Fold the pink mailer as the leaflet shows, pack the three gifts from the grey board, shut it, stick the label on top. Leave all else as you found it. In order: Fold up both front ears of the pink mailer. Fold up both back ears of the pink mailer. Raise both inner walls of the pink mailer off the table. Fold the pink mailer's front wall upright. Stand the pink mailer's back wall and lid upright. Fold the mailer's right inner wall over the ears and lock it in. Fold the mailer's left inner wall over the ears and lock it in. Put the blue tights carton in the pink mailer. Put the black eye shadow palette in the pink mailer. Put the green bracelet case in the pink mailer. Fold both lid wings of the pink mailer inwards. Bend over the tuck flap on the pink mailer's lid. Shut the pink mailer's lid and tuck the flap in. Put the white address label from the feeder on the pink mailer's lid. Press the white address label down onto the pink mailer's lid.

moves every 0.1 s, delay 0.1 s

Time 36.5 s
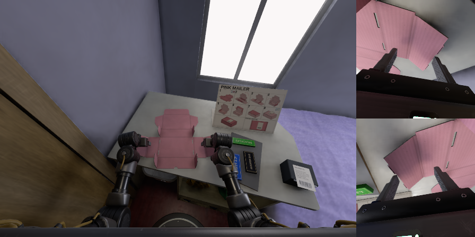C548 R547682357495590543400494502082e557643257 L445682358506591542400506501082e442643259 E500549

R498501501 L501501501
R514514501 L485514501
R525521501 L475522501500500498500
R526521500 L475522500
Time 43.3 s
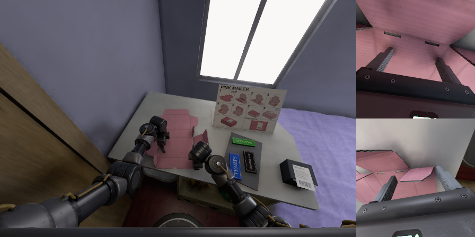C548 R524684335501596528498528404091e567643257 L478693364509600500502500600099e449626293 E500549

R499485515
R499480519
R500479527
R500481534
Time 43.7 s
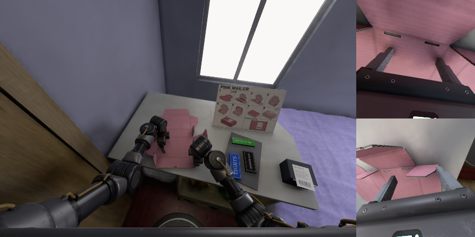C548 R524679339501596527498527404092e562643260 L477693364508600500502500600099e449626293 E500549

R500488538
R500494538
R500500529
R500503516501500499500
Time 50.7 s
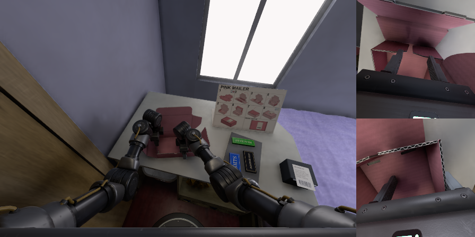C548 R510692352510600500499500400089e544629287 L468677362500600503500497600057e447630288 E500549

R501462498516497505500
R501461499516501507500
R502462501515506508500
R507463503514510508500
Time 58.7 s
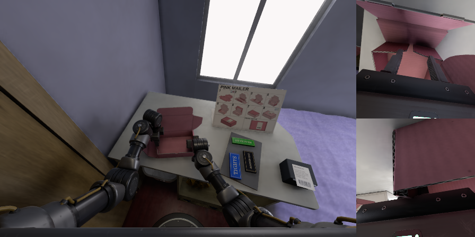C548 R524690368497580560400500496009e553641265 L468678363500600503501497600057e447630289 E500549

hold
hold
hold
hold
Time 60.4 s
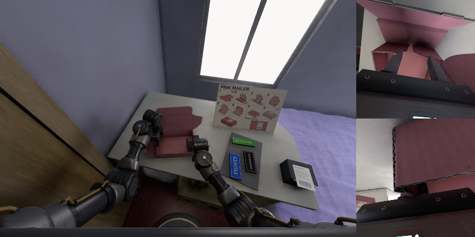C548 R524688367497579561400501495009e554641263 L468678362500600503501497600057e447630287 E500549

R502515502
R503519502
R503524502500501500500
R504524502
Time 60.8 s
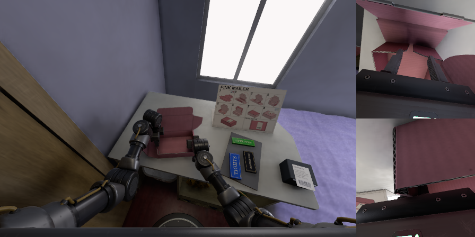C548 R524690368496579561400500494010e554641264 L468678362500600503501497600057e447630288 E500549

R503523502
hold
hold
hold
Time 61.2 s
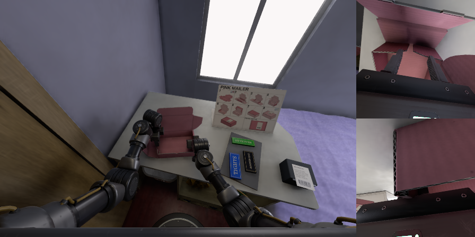C548 R524690368496580560400499494009e554641265 L468678363500600503501497600057e447630289 E500549

hold
hold
hold
R504524503
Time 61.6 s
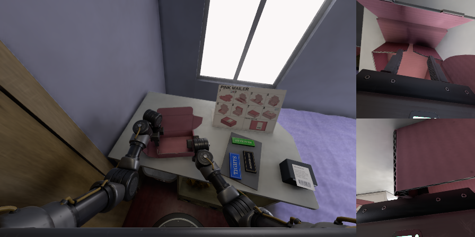C548 R524690368496580559400499494009e553641265 L468678363500600503501497600057e447630289 E500549

R504526503
hold
hold
R504526503
hold
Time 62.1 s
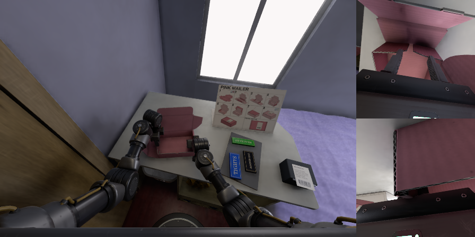C548 R524690368496580559400499494009e554641265 L468678363500600503501497600057e448630289 E500549

hold
hold
hold
R502512503
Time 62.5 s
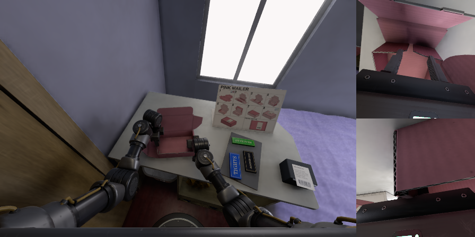C548 R524690368496581559400499494009e554641265 L468678363500600504501496600057e448630289 E500549

R500500503503501499515
R500495503
R499493504
R499496502
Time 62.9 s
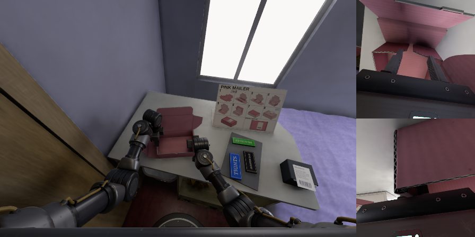C548 R524689367497581559400500494015e553641263 L468677361500600503501497600057e447630287 E500549

R498500501502501500500
hold
hold
R500502502
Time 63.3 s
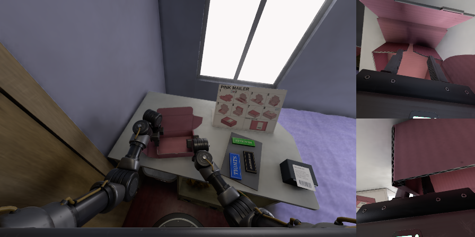C548 R524688367497579561400500496024e554641263 L468678362500600503501497600057e447630287 E500549

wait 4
R499503504
R499504504
hold
hold
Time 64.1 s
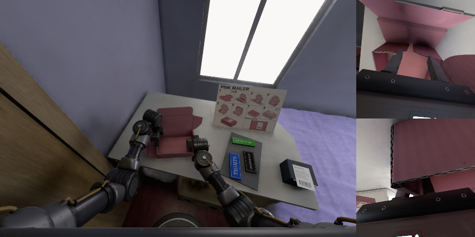C548 R524688368497579562400500496024e554641263 L468678362500600503501497600057e447630287 E500549

hold
R500504502500500500484
R500505502 L499513497498499500500
R500505502 L498502496504496499500
L498490494511493498500
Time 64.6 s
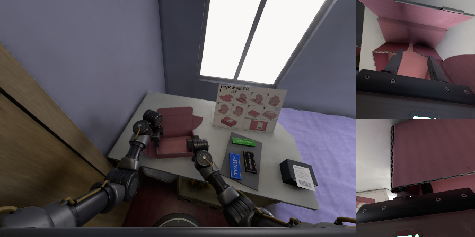C548 R524689368497579562400500496013e554641263 L468678362500600503501497600057e447630287 E500549

R500506501 L498478493515490498500
R500508500 L499470495517489498500
R500509500500501500497 L498468496516487497500
R501509500500501500505 L496471498514486496460
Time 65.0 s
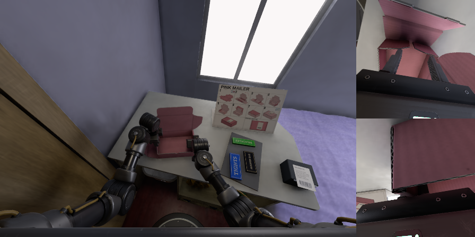C548 R524689368497579562400500495010e554641263 L467670359501598521489479597060e444636277 E500549

L489473500513485495460
L483477501511484495460
L476484503510483494460
L472491505509482494467
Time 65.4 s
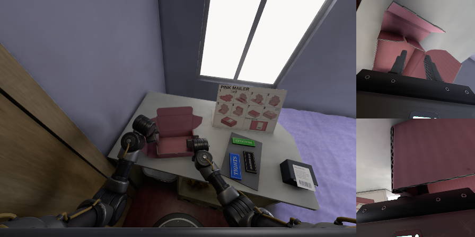C548 R524689368497579562400500495009e554641263 L464658358500592539468463587033e436639271 E500549

L469497506507483493500
L468499507507483492500
L468501507506482491500
L468501507506482491500
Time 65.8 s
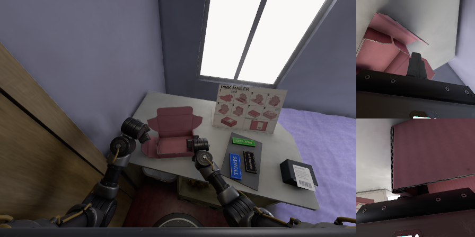C548 R524689368497579562400500495009e554641263 L452656360499587549445458573000e428641267 E500549

L468502507505482491500
L468505506504482491500
L471511506504483490500
L476518505504483489500
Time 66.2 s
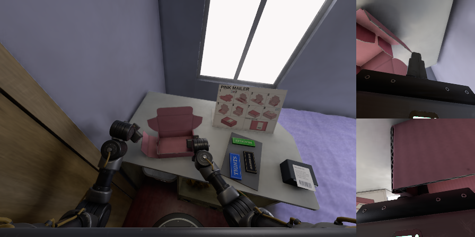C548 R524689368497579562400500495009e554641263 L439656362497584555424462553000e424642263 E500549

L483526504504483489500
L490530503503483489500
L495533501503483489500e509504486
L498533501503483488500e517504487
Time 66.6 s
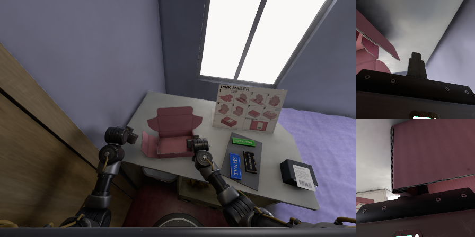C548 R524689368497579562400500495009e554641263 L432665363496582558409473532000e426643258 E500549

L499533500503484488500
L499532501503484488500
L499530501502484487500
L502524501502485488500
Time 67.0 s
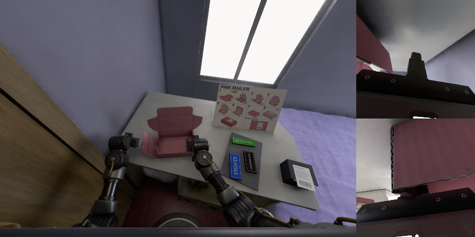C548 R524689368497579562400500495009e554641263 L431677363497580560401488510000e434644253 E500549

L517507502502490492500
L532490503501496497520
L538475504
L533467504499500500536
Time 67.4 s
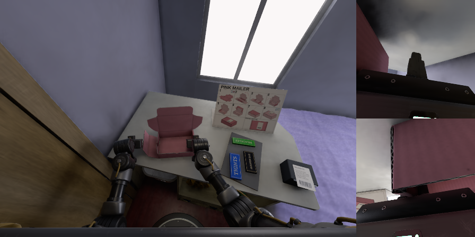C548 R524689368497579562400500495009e554641263 L437681363497579562400500495000e441644253 E500549

L528462504
L527462503500500500523
L530473503
L533488503499500500508
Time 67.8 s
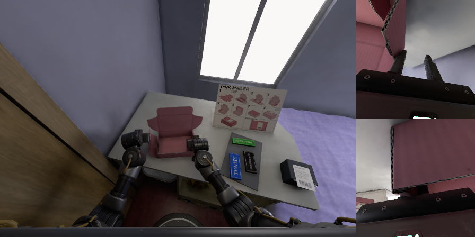C548 R524689368497579562400500495009e554641263 L449667364497579562400500495048e434643260 E500549

L536501504499500500500
L537508503
L536516503
L531521503
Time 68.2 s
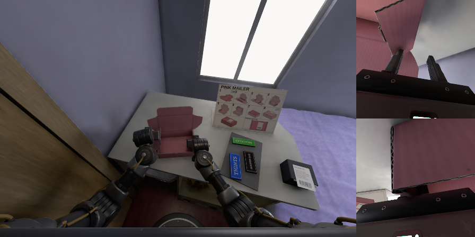C548 R524689368497579562400500495009e554641263 L463665364497579562400500495055e433640269 E500549

L521524502
L511523501
L506521501
L505520501
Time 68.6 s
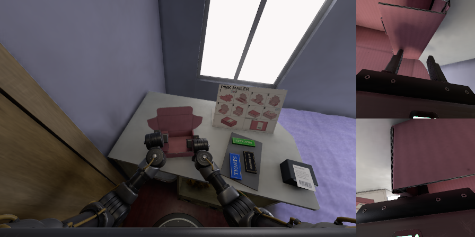C548 R524689368497579562400500495009e554641263 L471673365497579562400500495055e441640267 E500549

L505519501
L503519501
L502518501
L499518501
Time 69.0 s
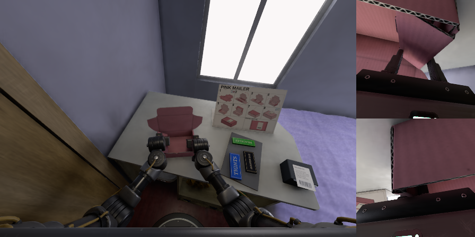C548 R524689368497579562400500495009e554641263 L473680365497579562400500495056e444641264 E500549

L495515501
L491512500500501500472
L487507500
L483505500
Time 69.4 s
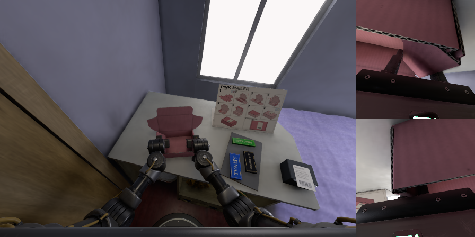C548 R524689368497579562400500495009e553641263 L472685365498579562400500496057e445642262 E500549

L484502501499499501490
L487500501499499501490
L490503501500499501490
R508509501500501498500 L495506501
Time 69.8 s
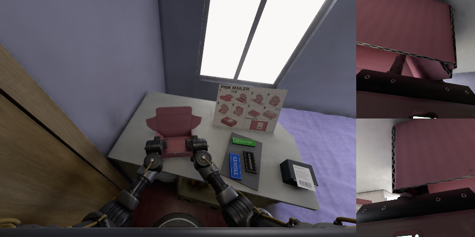C548 R522689368495579561400498494010e553641263 L469686364498579561400500496035e443642261 E500549

L497512501
L497515501
L497519501
L496524501499499501470
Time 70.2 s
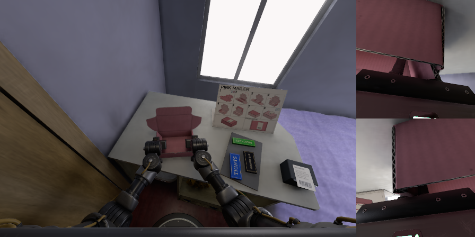C548 R523689368496579562400500495009e553641264 L468688365498578562400501496038e443642261 E500549

L496526501
hold
hold
L499524501502502500500
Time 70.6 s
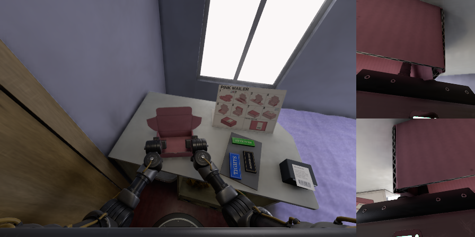C548 R523689369497579562400500496009e553641266 L467689366496580560400500494015e444642264 E500549

hold
L501521502
hold
L501517502
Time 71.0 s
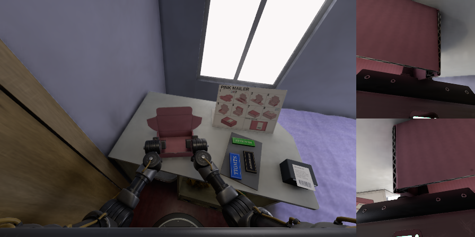C548 R523689369497579562400500495009e553641265 L467690366497581559400500494011e444642263 E500549

R503508503 L499506502
R501508503 L498495502503502501495
R501508503 L498492502
L499494503504501501495
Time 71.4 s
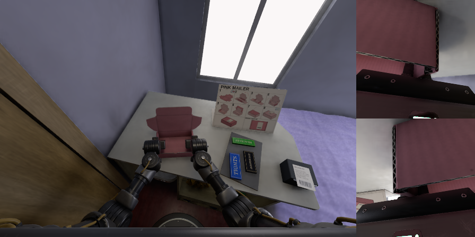C548 R522689367497579561400500495009e553641263 L466689364497581559400500495009e443642261 E500549

R501508503 L498496503504500500495
L498497503503500499495
hold
L499499502503501499507
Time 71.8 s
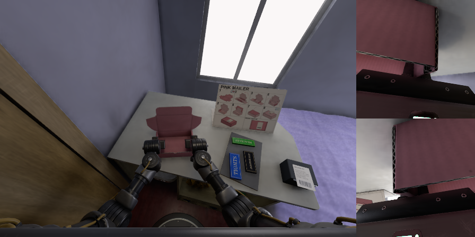C548 R522689368496579561400499495009e553641263 L466688364496581559400499495009e442642261 E500549

L499501502
L499504502
R502508501 L498508502
L499512501
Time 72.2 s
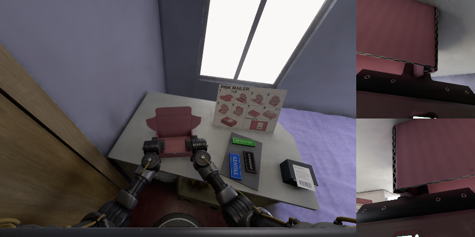C548 R522689368497579561400500495009e553641263 L466689365497580560400500495009e443642261 E500549

R501508501 L498517501
R500508501 L498522501
L497521501
L497520501
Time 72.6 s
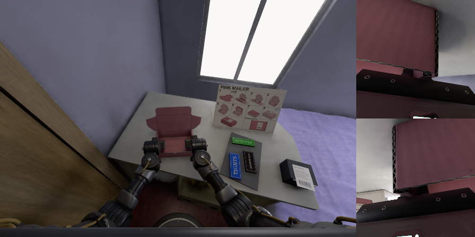C548 R522689369497579561400500495009e552641265 L466690366497580560400500495010e443642262 E500549

hold
hold
hold
R499506501 L498509502
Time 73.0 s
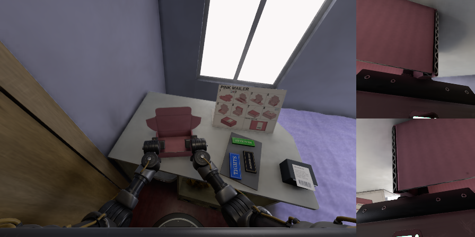C548 R522689369497579561400500495009e552641265 L466690366497581559400500495009e443642262 E500549

R499503502500501500517 L498499502503501501517
R499498502 L498493502
R500494502 L499489502
R500494501 L500491501
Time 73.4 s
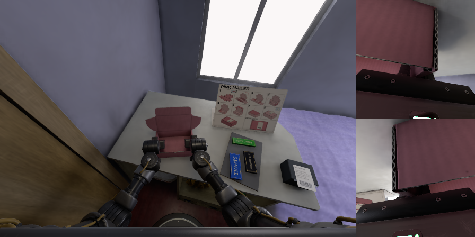C548 R522688367497579561400500495020e552641263 L465688364497580560400500495026e442642260 E500549

hold
hold
R500500500 L500500500
hold
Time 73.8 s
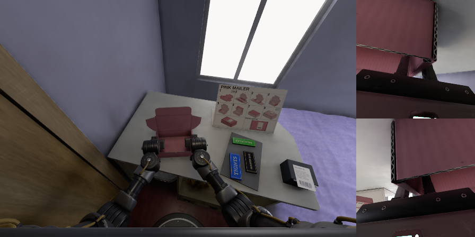C548 R522687368497579561400500496026e552641263 L466687364497579561400500496026e442642260 E500549

hold
hold
hold
hold
R501500499
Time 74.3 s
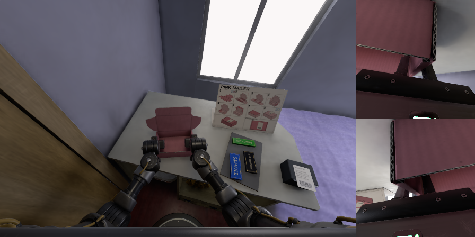C548 R522687368497579561400500496026e552641263 L466687364497579561400500496026e442642259 E500549

R501499498
hold
hold
hold
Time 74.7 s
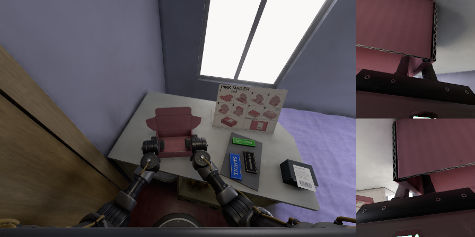C548 R522687367497579562400500496026e553641263 L466687364497579561400500496026e442642259 E500549

R500479500 L500485499
R501458499 L500470497501500499500
R507446496 L500460496505501495500
R515453490499499501540 L500462495510503492500
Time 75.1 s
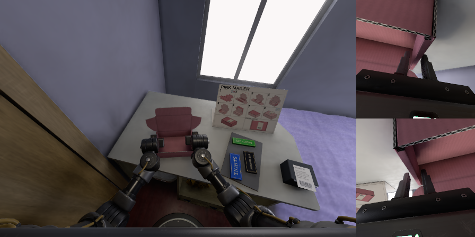C548 R522677366497579562400500496026e555641264 L466679363498578562400501496026e440642259 E500549

R528467482498499501540 L496463495513505491500
R539481475498499501540 L492463496515506492540
R541491473498499501538 L485464496516507495540
R535495477498499501500 L480468495517508498540
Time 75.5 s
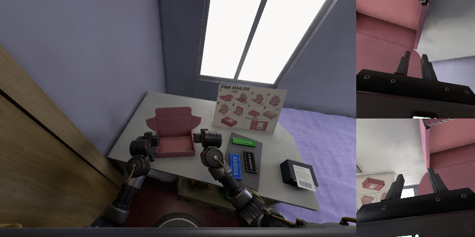C548 R534665359495580560400498494063e564642262 L463664362511566574401512504027e439645249 E500549

R521497486 L477474495515509502538
L477481496511511505500
L483486498504513508500
L488491499499512509500
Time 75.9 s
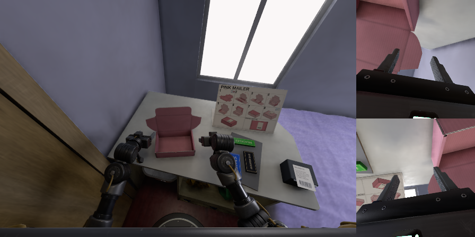C548 R541664354494581559400497494079e565644253 L455655360519553583402507519072e430645242 E500549

L493495499497508506500
hold
L500500499
L501500500500500500500
